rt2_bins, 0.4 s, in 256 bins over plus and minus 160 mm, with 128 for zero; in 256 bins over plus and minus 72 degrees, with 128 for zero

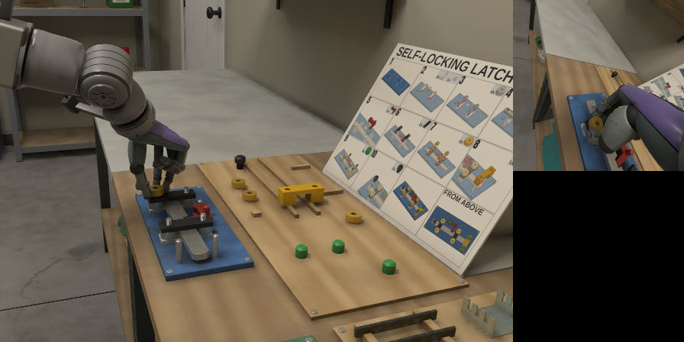R 257 549 45, -1 -1 -100, -26 97 -1, 19, tips 15 29 121, 23 63 123, 6 64 123, -8 28 64, -17 31 57. Base. Camera 920 86 376, -64 68 -35, 72 69 3

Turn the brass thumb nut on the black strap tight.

0 128 128 128 127 128 61 243 128 128 128 128 128 128 128 128 128 128 128 128 128 128 128 128 128 128
